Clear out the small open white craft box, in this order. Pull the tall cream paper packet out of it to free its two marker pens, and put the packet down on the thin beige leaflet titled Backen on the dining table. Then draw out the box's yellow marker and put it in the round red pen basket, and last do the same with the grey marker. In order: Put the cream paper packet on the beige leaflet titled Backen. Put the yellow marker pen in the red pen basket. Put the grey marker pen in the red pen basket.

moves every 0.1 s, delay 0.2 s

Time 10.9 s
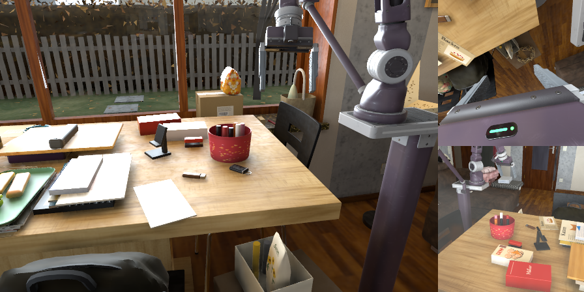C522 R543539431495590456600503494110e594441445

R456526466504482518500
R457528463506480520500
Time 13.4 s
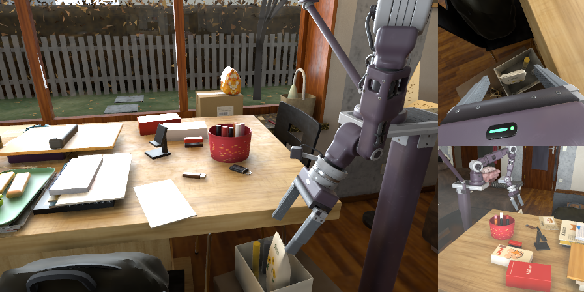C522 R538614390452588498495500600110e572497373

R500532500
R501528500
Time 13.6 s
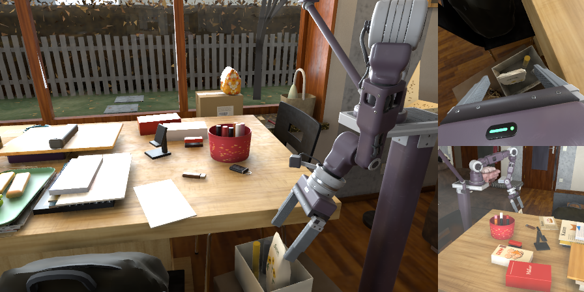C522 R538620390452588498495500600110e570503372

R501521500499500500492
R500515500
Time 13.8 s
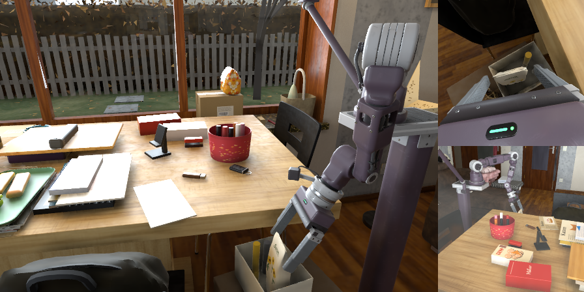C522 R538627391452588498494499600103e569511371

R500508500500500499500
hold
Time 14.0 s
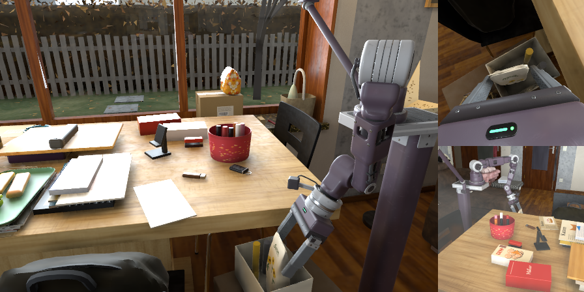C522 R538632391452587497494500600095e568516371

hold
R500500500500500500492
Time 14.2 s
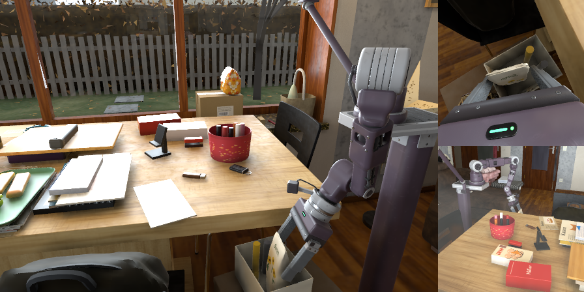C522 R538634391452588497494500600095e567518371

hold
R500500500500500500492
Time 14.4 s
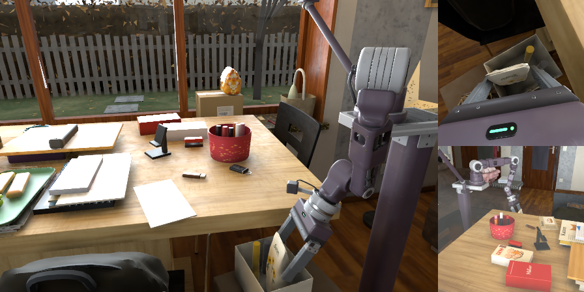C522 R538634391452588497494500600095e567518371

hold
R500500500500500500492
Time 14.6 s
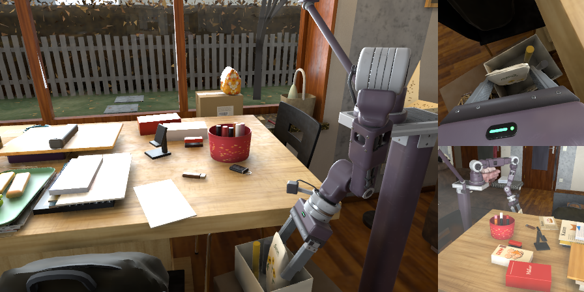C522 R538634391452588497494500600087e567518371

hold
hold
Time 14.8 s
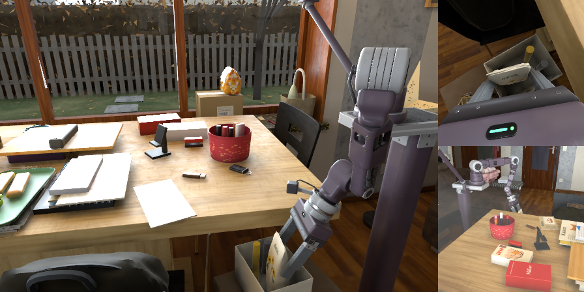C522 R538634391452588497494500600079e567518371

hold
R500491500500500500492
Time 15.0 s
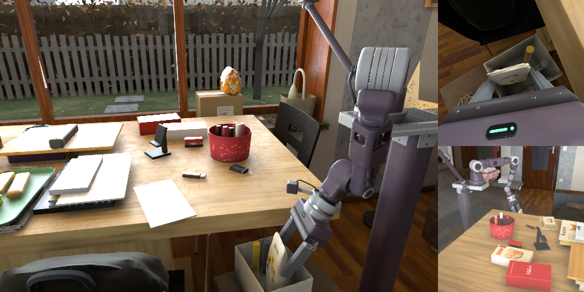C522 R538634391452588497494500600076e567518371

R500481500
R500468500
R500456500
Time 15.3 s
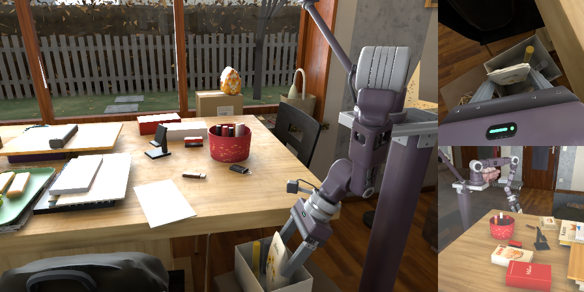C522 R538633391452588497494500600076e567516371

R499449500
R499446500
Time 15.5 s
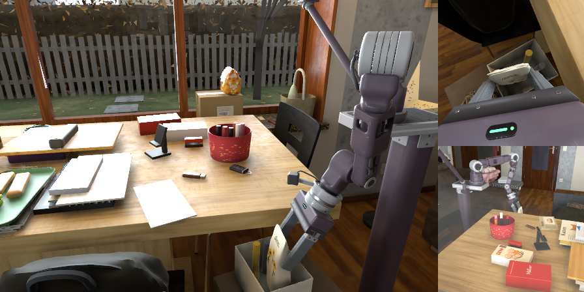C522 R538626391452588497494500600076e568510371

R498444500500497501500
R496444501500493501500
